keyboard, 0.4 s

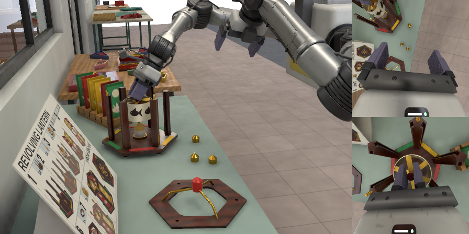R -147 370 1236, -53 82 -24, -41 0 91, 17. L 161 197 1099, -31 81 49, 95 24 20, 94. Base. Camera 548, -1 35 94, 100 3 0

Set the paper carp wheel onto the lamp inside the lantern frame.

R> f13 x4
